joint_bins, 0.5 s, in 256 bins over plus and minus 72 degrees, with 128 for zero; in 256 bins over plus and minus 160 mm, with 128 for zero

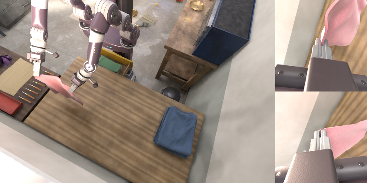R joints -5 25 -5 113 -29 -9 86, 616 -122 1208, 80 15 -58, -40 -58 -71, 2. L joints -4 32 -2 111 -69 -22 -10, 600 74 1143, 66 -39 -64, -73 -15 -67, 3. Torso joints 795. Base. Camera 705 518 1884, -35 -10 -93, -43 90 7

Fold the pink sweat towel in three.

127 131 130 125 153 127 140 0 124 121 136 122 169 141 85 1 128 128 128 128
